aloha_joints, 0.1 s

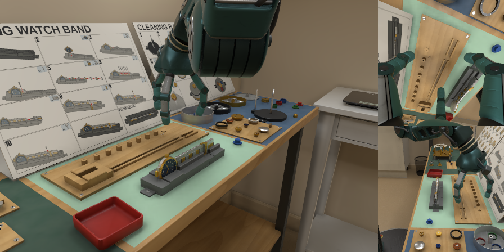R joints 69 28 78 25 -74 142, 305 -456 75, 0 0 -100, -86 51 0, 107, tips 0 -66 153, 52 30 153, -52 30 153. Torso joints 779. Base. Camera 88 206 295, 25 -90 -35, -96 -28 3
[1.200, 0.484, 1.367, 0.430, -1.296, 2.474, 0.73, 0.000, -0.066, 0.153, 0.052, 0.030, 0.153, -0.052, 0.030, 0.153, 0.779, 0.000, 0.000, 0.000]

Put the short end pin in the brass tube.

[1.193, 0.486, 1.356, 0.427, -1.283, 2.476, 0.60, 0.000, -0.058, 0.153, 0.042, 0.024, 0.153, -0.042, 0.024, 0.153, 0.779, 0.000, 0.000, 0.000]
